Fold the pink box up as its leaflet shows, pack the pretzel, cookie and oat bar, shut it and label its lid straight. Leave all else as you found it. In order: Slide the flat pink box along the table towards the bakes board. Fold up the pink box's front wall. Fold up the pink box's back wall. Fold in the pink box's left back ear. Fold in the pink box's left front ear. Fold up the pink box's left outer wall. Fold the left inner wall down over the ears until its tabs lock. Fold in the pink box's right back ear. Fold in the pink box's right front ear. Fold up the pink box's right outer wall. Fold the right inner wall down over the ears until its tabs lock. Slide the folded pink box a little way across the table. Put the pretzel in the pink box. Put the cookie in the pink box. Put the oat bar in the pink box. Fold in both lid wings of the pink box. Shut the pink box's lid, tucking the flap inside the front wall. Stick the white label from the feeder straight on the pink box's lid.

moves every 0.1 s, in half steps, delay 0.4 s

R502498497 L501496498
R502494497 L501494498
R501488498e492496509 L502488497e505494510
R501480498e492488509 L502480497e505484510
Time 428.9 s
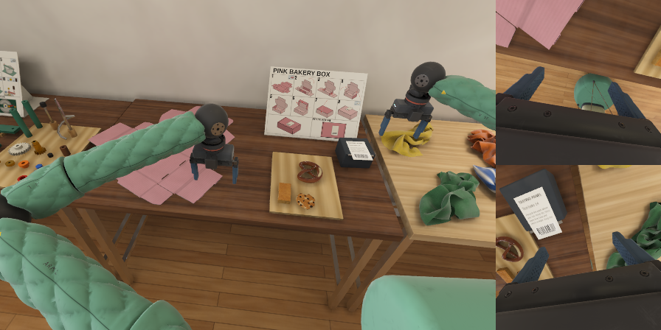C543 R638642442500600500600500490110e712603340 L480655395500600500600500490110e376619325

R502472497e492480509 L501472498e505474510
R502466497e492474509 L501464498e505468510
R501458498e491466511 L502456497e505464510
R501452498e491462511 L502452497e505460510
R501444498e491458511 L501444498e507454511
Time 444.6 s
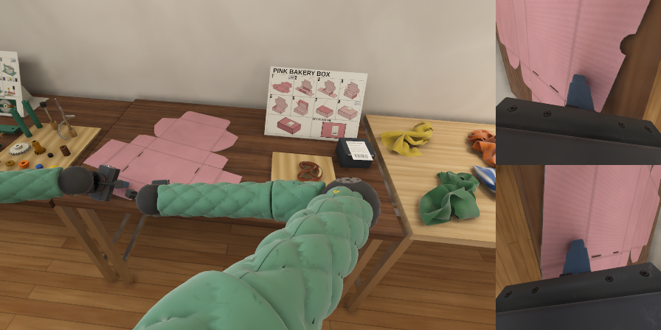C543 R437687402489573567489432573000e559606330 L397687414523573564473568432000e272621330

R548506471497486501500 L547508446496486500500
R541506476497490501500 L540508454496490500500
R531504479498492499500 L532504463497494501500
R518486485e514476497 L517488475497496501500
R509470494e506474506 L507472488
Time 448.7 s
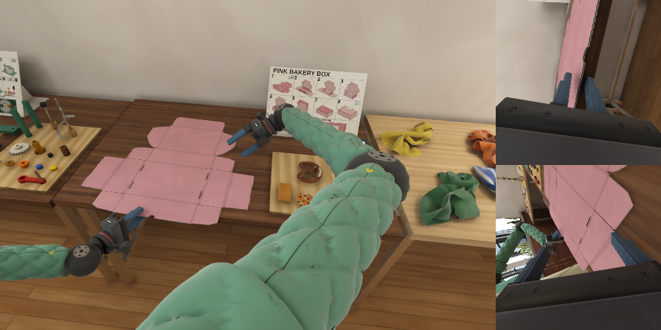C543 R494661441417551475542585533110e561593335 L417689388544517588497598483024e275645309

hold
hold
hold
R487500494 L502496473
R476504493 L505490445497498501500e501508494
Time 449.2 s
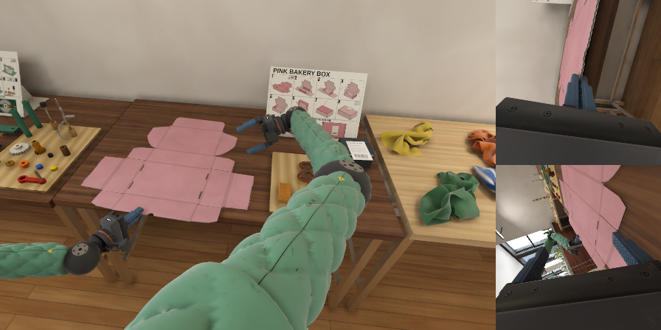C543 R500659449409535477534594509110e551602339 L417686388544516588497599483002e275644309

R473506491 L508486432e502510489
R475506492 L508482437500498500500e503510488
R474506489 L505472445e501504491
R473508491 L505460454500498500500
R475508492 L502448471500498500500
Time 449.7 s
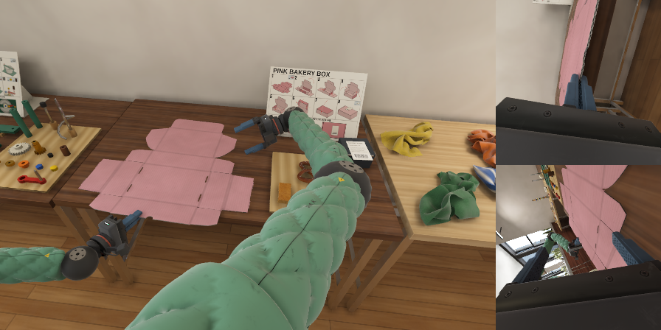C543 R497659448410535476534594509110e551603339 L417686382543516589497599483002e274645308

R475506492 L500440484500498500500
R473506491 L499434490500498500500e497486517
R475504492 L500438493e499486518
Re475516510 L499460495e500492512
R493498496 Le503496507
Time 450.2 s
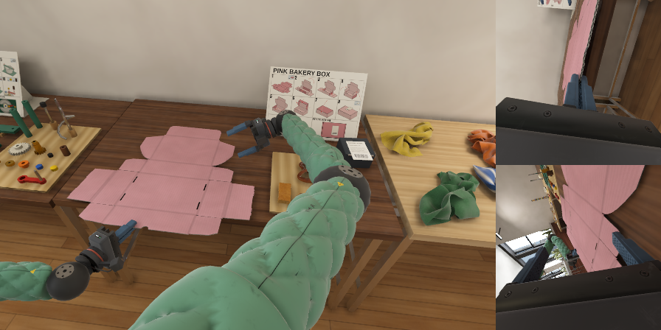C543 R490662447410536476534593509110e551605338 L419677369541517590498598483002e273646304

R498498496 L498496499
L500496500503498499500
hold
hold
hold
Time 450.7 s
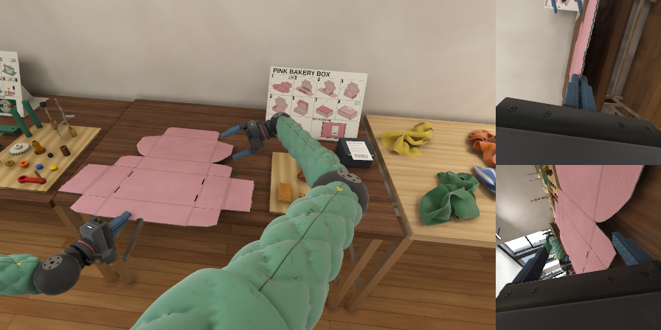C543 R485664445410536476534593509110e550607337 L418666368540517590498598482002e272644306

hold
hold
R500494496
hold
R499496497
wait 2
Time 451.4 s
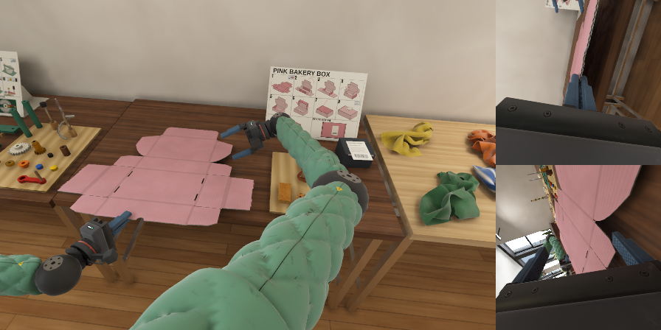C543 R485664445410536476534593509110e550607337 L419666368539517591498598483002e273644306

R476524490
R452550483
R436546478
R432524477e473522507
R427508477e477514507
R433502480e476514509 L499500497498500499500
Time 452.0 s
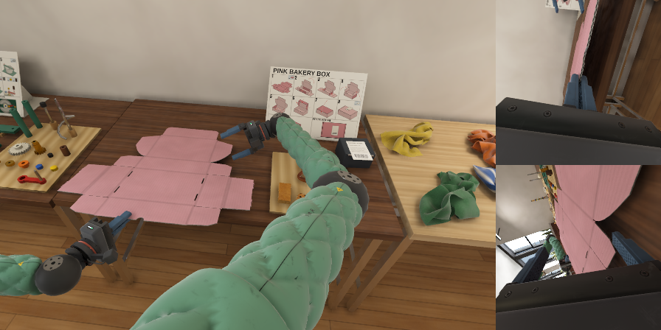C543 R484666445410536477534593509110e550609337 L419666368539517591498598483002e273644306

R445500483e476512509 L499518497488500500500
R465498488 L498536499477500503500
R482496491 L499542502470500503500
R490498494 L502546504467500504500
L502546501467500504500e507488527
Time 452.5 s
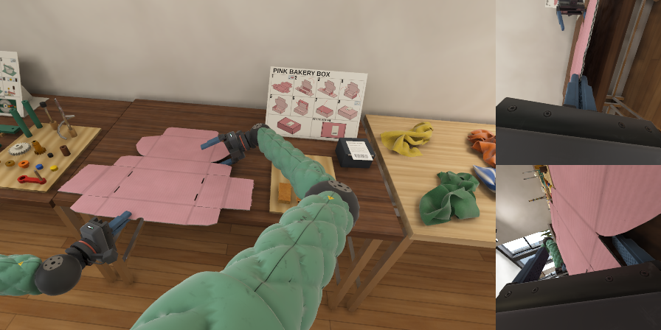C543 R466673440410536476534593509110e547614335 L418666368539517590498598482002e273644306

L500544500469500505500
L499528497478500505500
hold
hold
L499500497
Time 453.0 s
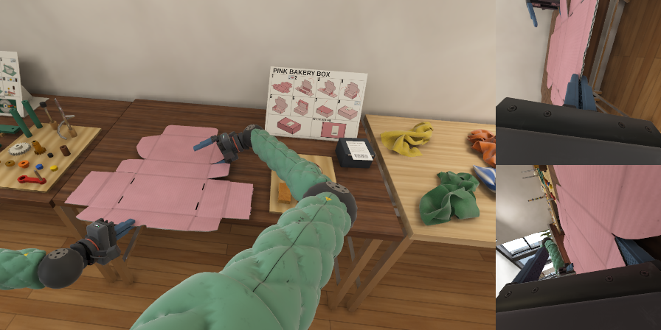C543 R461674438410536476535593509110e546615335 L418677368539539584497591459002e273643308

L498500499495502504500
L500496504484502504500
L500490507469500505500
L501486510464500506500
L503484511462500505500
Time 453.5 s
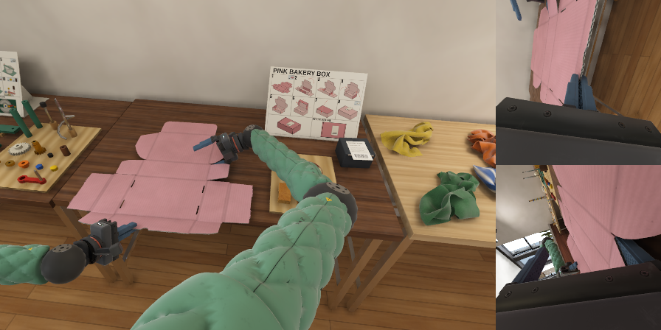C543 R461673438409535477534594509110e547615335 L418681368538546580496587451002e273642310

L502484513462500505500
L502486513462500505500e511458558
L502488513462500505500
L501488514462500505500
L501488514462500505500
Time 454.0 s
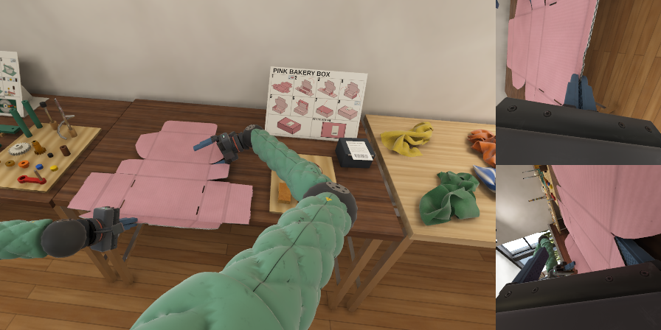C543 R461673439410536477534593509110e547615335 L419678371537567564494571430003e274636318

L502490515463500503500
L502492515465500504500
L501494517463500503500
L501494517463500503500
L501496517463500503500
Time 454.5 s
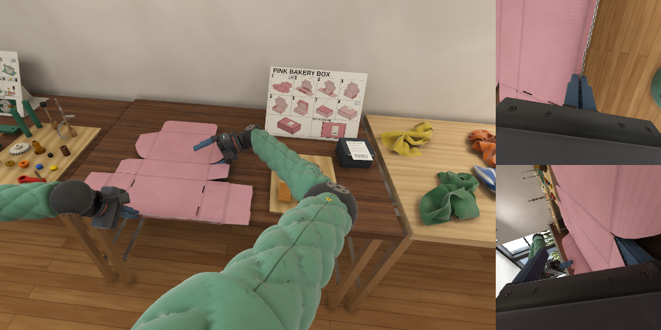C543 R461673438410536476534593509110e547615335 L419675375535586538492543410003e276626330

L501498517465500504500
L501500517465500504500
L501502517465500504500
L502504515465500504500
L502504515465500504500
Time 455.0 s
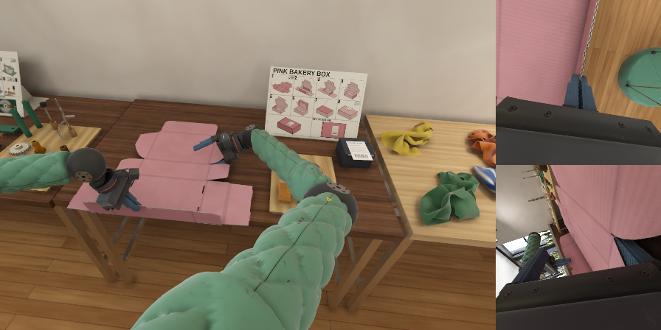C543 R461673438410535476534594509110e547615335 L419673380532594508491512401002e280620338

L501506517465500504500
L501508517465500504500
L502508515466498503500e547506526
L502510515467498504500
L502510515466500503500
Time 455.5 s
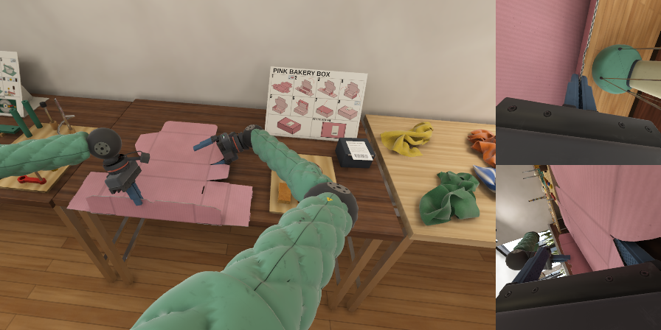C543 R461673438410536476534593509110e547615335 L420673385529593476491478403002e288619345

L502510513466500503500
L503510511470500503500
L502502501495500501500
L500494488522500499500
L498490480534500497500
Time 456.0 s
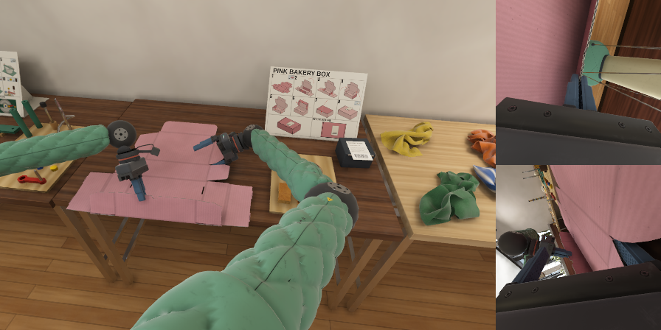C543 R461673438410535476534593509110e547615335 L420676390526581447492447416002e298621350

L496490479534500497500
L495492481534500497500
L496494484533500499500
L497496482533502499500
L498496480532502498500e477494488
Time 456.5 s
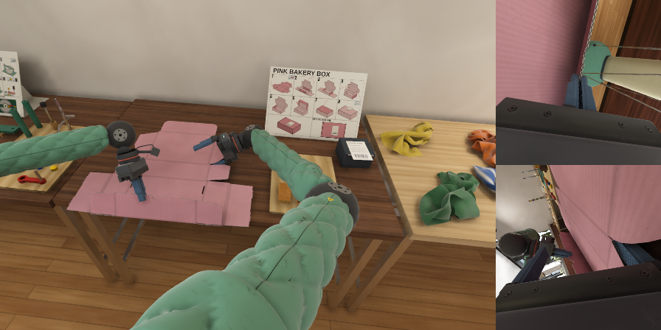C543 R461673438410535476534593509110e547615335 L421675389527585455492455411002e298621350

L497498477532500498500e477494488
L496498479534500497500
R499496497 L496500479534500497500
L498500480532500498500
L498502480532500498500
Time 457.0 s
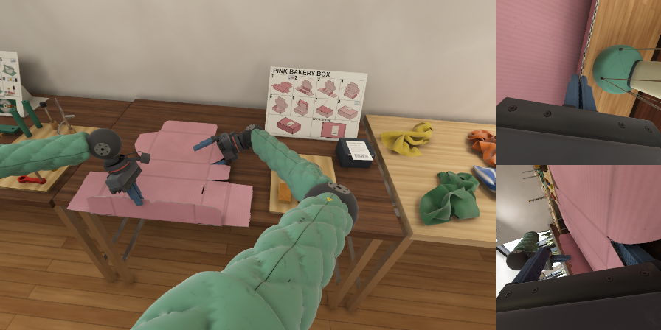C543 R461673438409535476534594509110e547615335 L420674384529594484491485401002e288619345

L498504480532502498500
L499504478532502498500
L499506478534500497500
L498506480534500497500
L497508482530500497538
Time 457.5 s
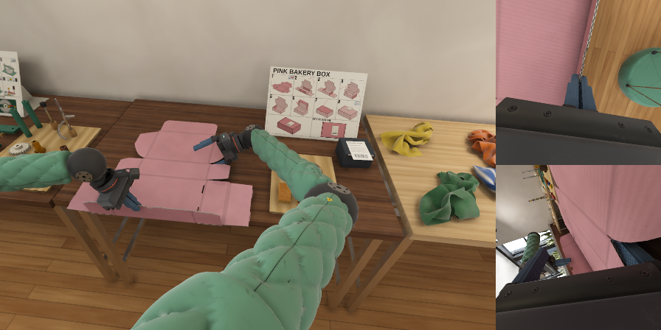C543 R461673438410535476534593509110e547615335 L419674379532594514491518402002e280619340

L498506487517500499500
hold
L501498498
hold
hold
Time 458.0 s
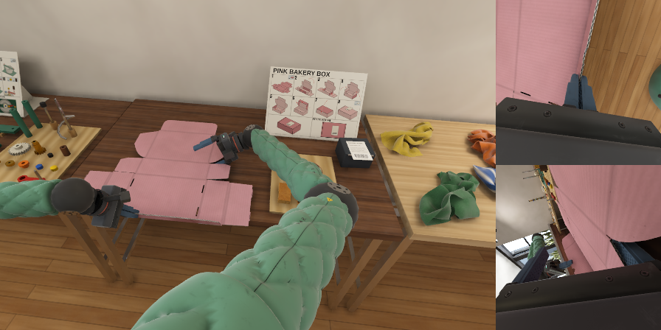C543 R461673438410536477534593509110e547615335 L419675374535584542492547412017e276625331

hold
hold
hold
L487462483
L477428477500500500497
L486424512492500502500
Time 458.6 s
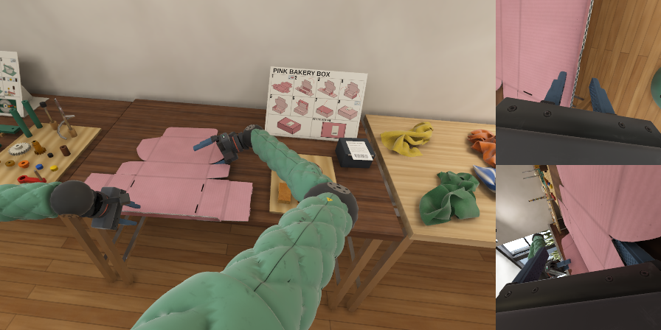C543 R461673438410535476534593509110e547615335 L419675374535584542492547412040e276625331

L506446560485502502500e520454552
L520468590480502502497
L525490597478500501494
L524502599478500501500
L520510590480500502497
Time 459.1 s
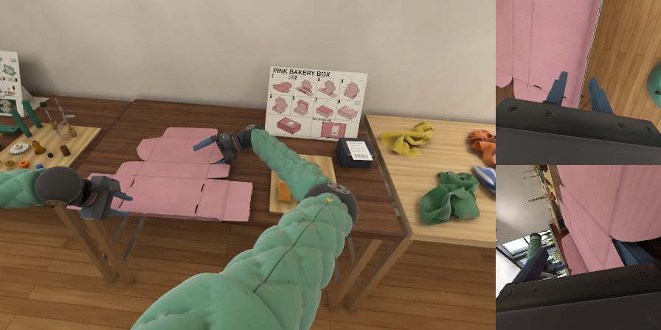C543 R461673438410536477534593509110e547615335 L416663376534586538492543410037e273620332

L515542563482500503500
L508578533482500503500
L503600511480498502500
L499598497483498501500
L497574493490500501500e523526497
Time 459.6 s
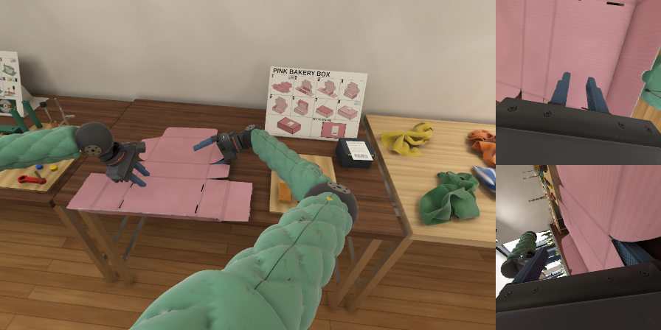C543 R461674438410535476534594509110e547615335 L423663401533592520491525404028e285613346

L499542495496500500497
L500524500
L501524498
L501524498
hold
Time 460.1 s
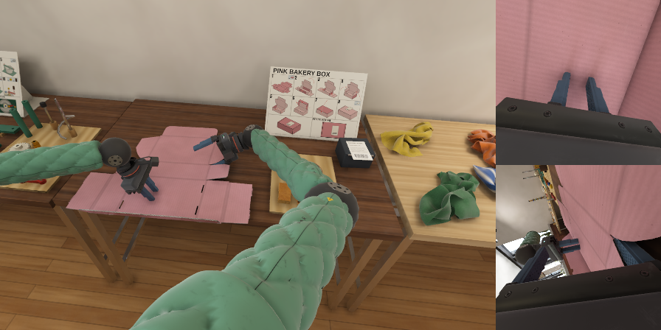C543 R461673438409535476534594509110e547615335 L423686404531595507491510401028e292621346

hold
hold
L501522498
hold
hold
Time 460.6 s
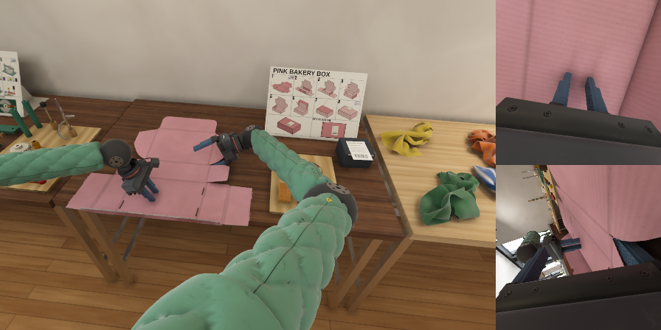C543 R461674438410536476534593509110e546615335 L423687404531595506491509401025e293622346

R496488491514496499500
R494484480531492500500
R496482472536490499500
R498484468536488499500
R501488468534488497500e523496486
R501492468533488499500e521498485
R504494467533488499500e519502484
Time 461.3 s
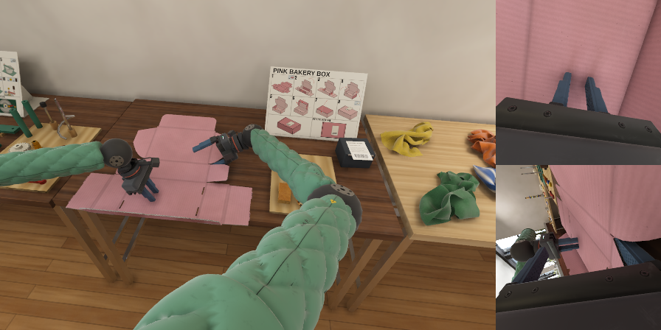C543 R461673437410538478534592520110e550615333 L423687404531595505491508401026e293622346

R504496467533486499500e516506482
R505496468533486504500e513510482
R506496471532484505500
R506496471532484505500
R506496471532486505500
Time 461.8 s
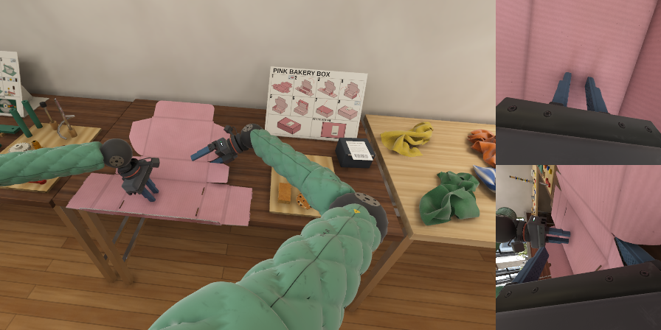C543 R461670429413547483532578553110e559613326 L423687404531595505491509401026e293622346

R506498471533488504500
R504500470535490500500
R503502472535492500500
R503504472535492500500e517508475
R503508472536492499500
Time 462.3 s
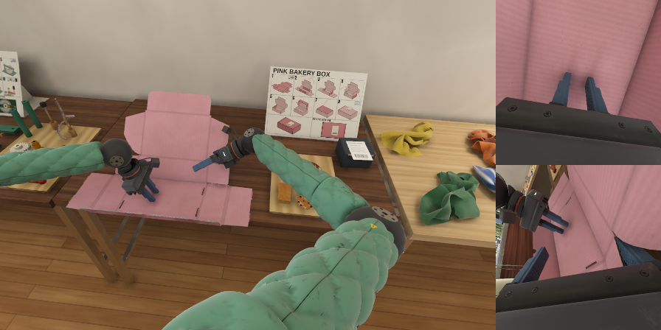C543 R463670422414549487520556580110e566616317 L423687404531595505491508401026e293622346

R502510473537494497500
R503510476535496496500
R500512477535498496500
R497514482529508494500
R490514485525520494500e518500471
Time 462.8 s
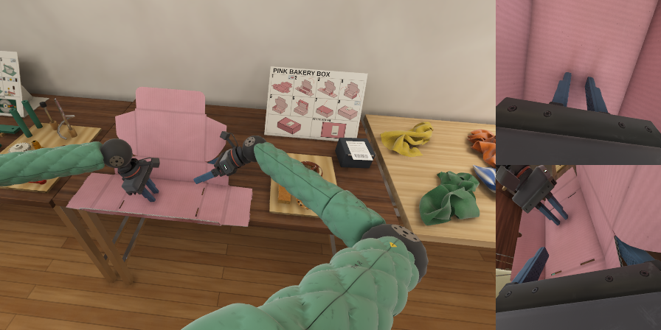C543 R463671416414551497514529595110e572617309 L423687404531595505491508401026e293622346

R488514488522524490500
R489516491521524489500
R489516495517522487500
R489518498514520485500
R490518501511518481500
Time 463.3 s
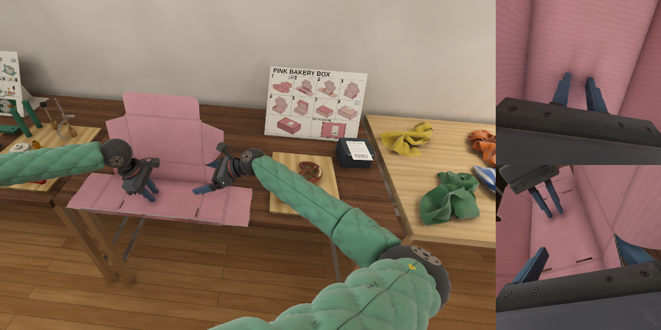C543 R463674412417553517520499598110e578619300 L423687404531595505491508401026e293622346

R490520501509516477500
R492522502508516475500
R492522502506514475500
R492528502503508483500
R490534501
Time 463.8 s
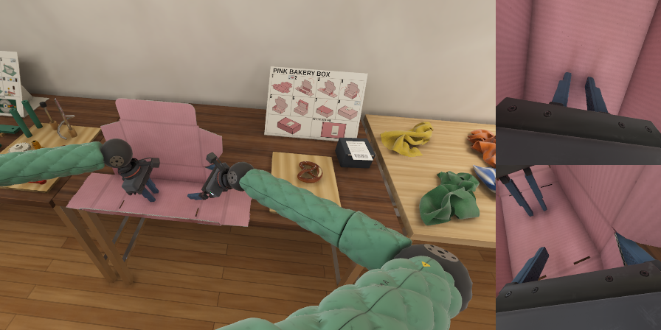C543 R461678412431559542538480590110e581613299 L423687404531595505491508401026e293622346

R493524500
R494524499
hold
hold
L497490501
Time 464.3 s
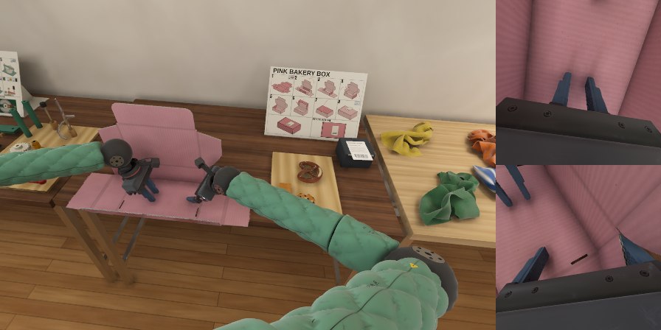C543 R460682414445566551543469585109e578618300 L423687403531595505491509401025e293622347

L489458503504500498504
L464436501502500489500
L437434499498498480507
L419460502497498475500
L413482513495498474504
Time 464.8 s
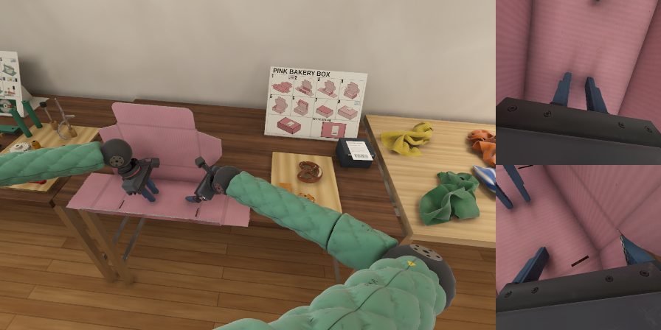C543 R459683414444566550543472586109e578618300 L423687404531595505491509401025e293622347

L414496518494498475500
L413500520494498475504e443492451
L414502518494498475500e449494453
L415498521496498476504e460498454
L414498525494498475500e468504457
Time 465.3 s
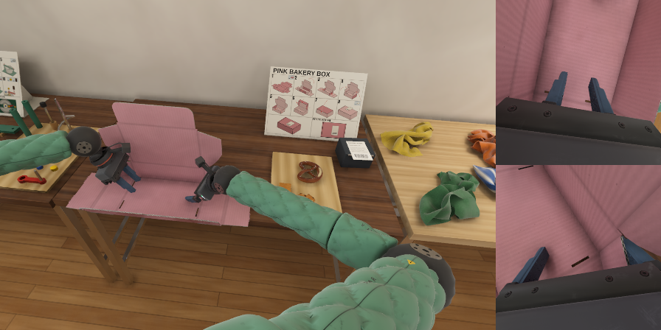C543 R459683414444566550543472586109e578617300 L407676406546588504494508401037e275617336

L419494533494498475504e481508470
L422492539496500476500e490512478
L430490549496500476500e503516490
L468496565497498486500e530522523
L512504573e557524553
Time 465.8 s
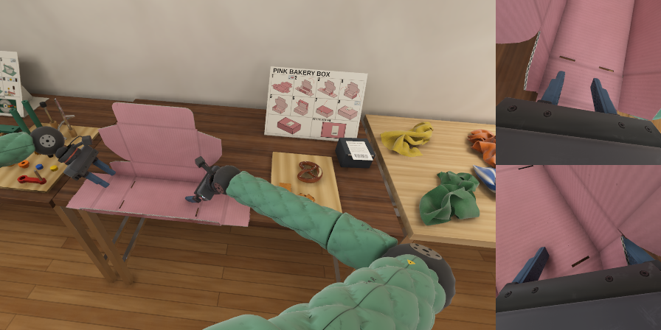C543 R459683414444566550543472586109e578617300 L384676412565576500497503400045e260615322

L555506548500500500500e561524554
L575506508e548522536
L568506476e527518517
L547504458
L522502452502496501500
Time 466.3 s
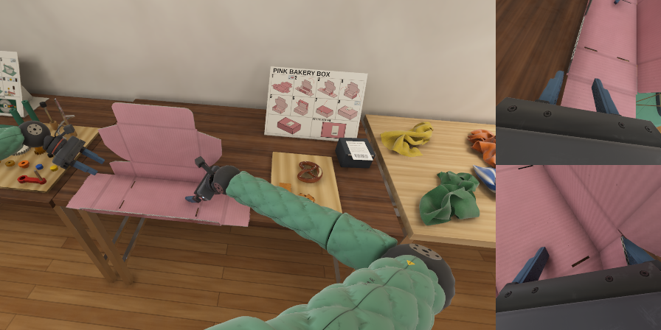C543 R459683414444566550543472586109e578618300 L372675428576564498498500400049e263618323

L509500454501490503500
L507498458500484504500
L514498457499478506500
L522498460499474509500
L533498461499474509500
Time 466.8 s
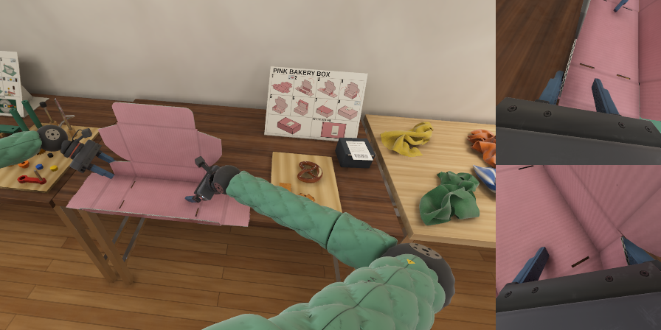C543 R459683414444566550543472586109e578617300 L386677422576565499499500400049e266621324

L540498466498476508500
L546496470496478507500e512502514
L551496477499478506500
L553496486499476506500
L553496494496474507500
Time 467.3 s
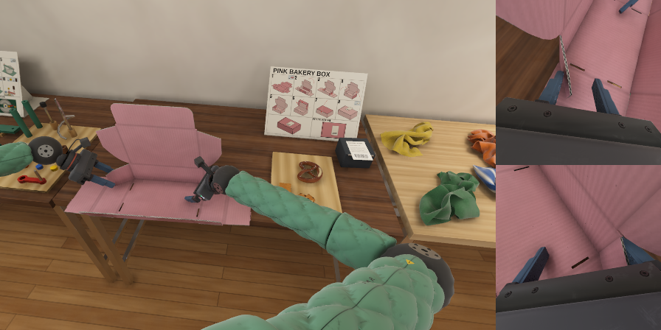C543 R459683414444566550543472586109e578618300 L389677412570570515520501402050e260617319

L555494503496474507500
L552494511498474508500
L546496516498476508500
L545496523496476507500
L539496528496474507500
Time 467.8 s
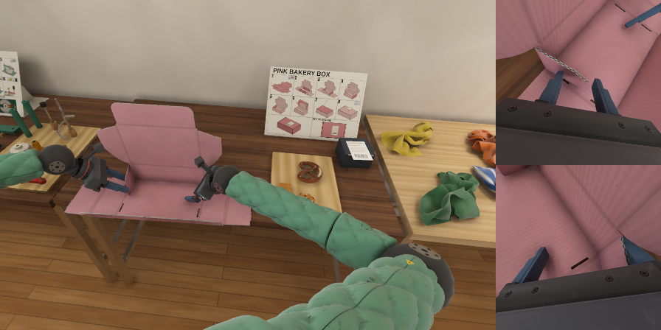C543 R459683414444566550543472586109e578618301 L404676408560575529544500410049e267623324

L533496534497474505500
L527498537497478505500
L516498524498486503500
hold
hold
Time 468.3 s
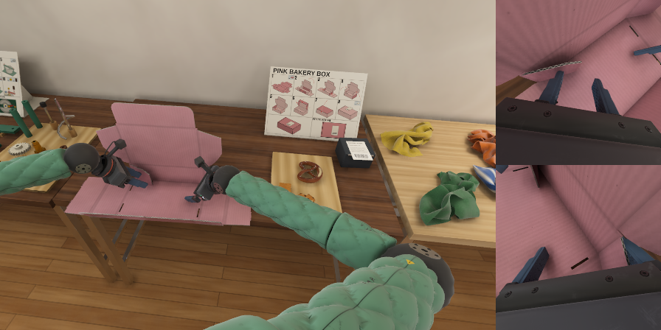C543 R459683414444566550543472586109e578618301 L414676413548579538562500422049e279630329

hold
L483468482e482480503
R499520495 L464442467500502500490
L437448462503502495500
L417470459508502491480
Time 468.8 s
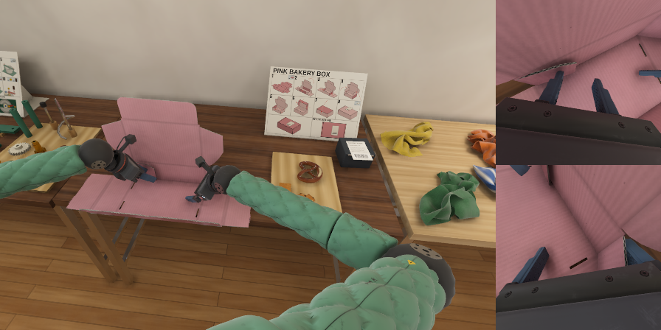C543 R459683414444566550543472586110e578618300 L418675418541581542571501429049e286633333

L406484462509502489500
L406486462509502489489
L408486463511502490500
L411490458510502492491
L420502451508502491500
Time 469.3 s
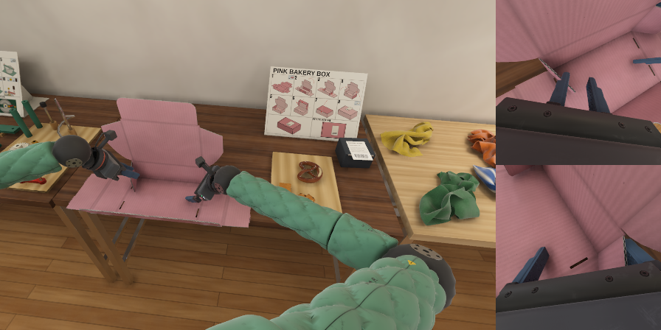C543 R459683414444566550543472586109e578618300 L404666409545578545570500429029e266625321

L428518445509502489491
L441534439511502490500e449468427
L448544431511500490500
L455552431509500489500
L464556432509502489500
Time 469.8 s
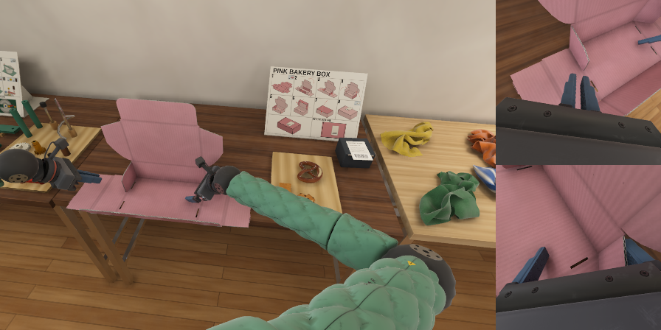C543 R459683414444566550544472586109e578618300 L382664399551570550569500428009e248615303

L495560439511502490500
L530558450510500492500
L566540468508500491500
L583514490508502491500
L555492517500502500500
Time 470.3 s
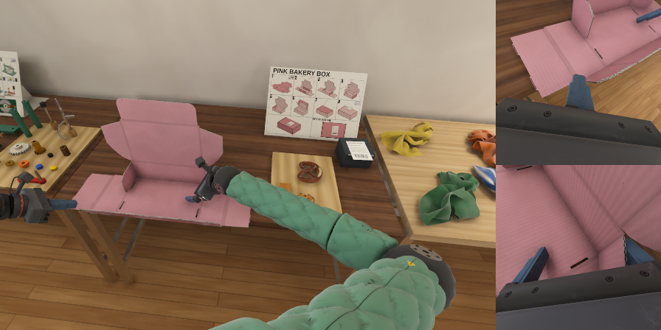C543 R459683414444566550544472586109e578618300 L368677382558560555568500427000e236609282

L515480537491500511500
L499474548485500517500
L505476550485502517500
L516478547486502515500
L523482540487502513500
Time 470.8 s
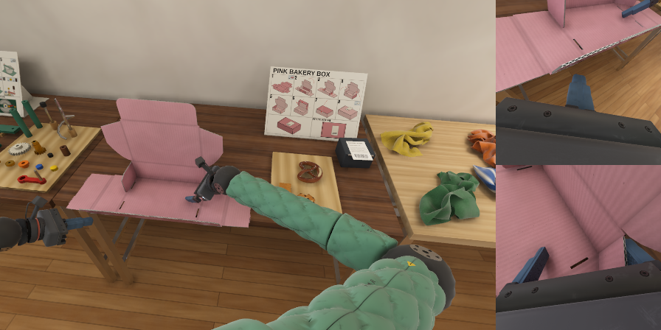C543 R459683414444566550544472586109e578618300 L382685376563553557567500426000e245627278

L531484533490502513500
L534486528491502511500
L541490518492502509500
L543492514492502509500
L548496506492502509500e545516553
